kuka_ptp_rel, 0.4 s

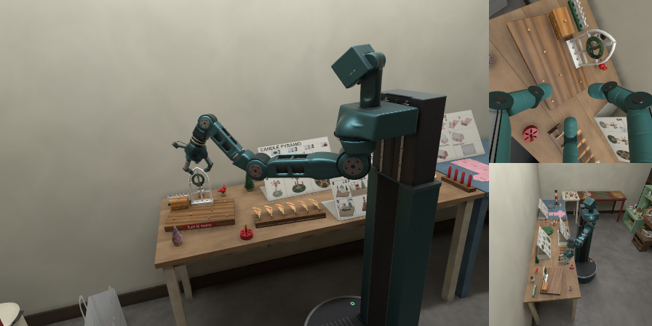R joints 37 77 62 13 -105 112, 570 -419 320, -1 -54 -84, -88 -40 26, 52, tips 0 -35 152, 30 17 152, -30 17 152. Torso joints 506. Base. Camera 639 803 783, -21 -91 -36, -96 26 -10

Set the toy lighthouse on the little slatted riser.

PTP_REL {A1 -0.05, A2 0.04, A3 -0.19, A4 -0.06, A5 0.12, A6 -0.01}
GRIP(52.9)
SET_base({forward -89.8, left -4.1, turn_left 5.55})
